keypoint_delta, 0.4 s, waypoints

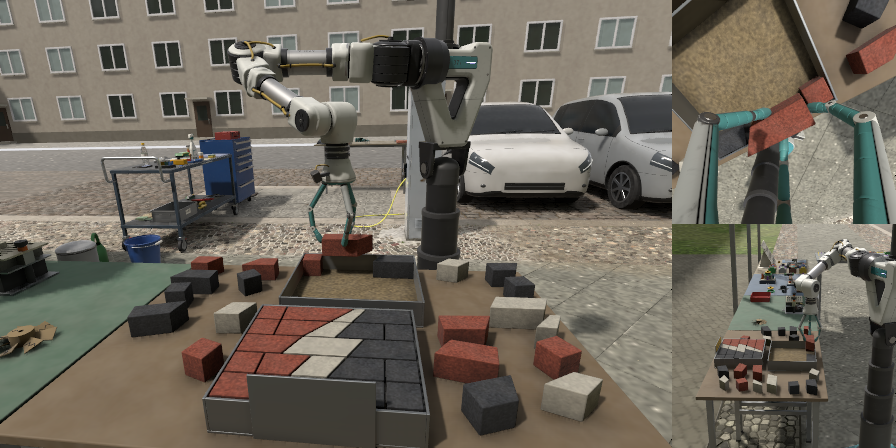R 1 296 873, 0 100 0, -39 0 92, 57, tips 0 -29 198, 39 23 199, -27 15 199. Base. Camera 404, -1 28 96, 100 2 0

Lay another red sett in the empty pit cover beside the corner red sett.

R499505499494500514505500487t499532490i469480491m539471482 B500500500
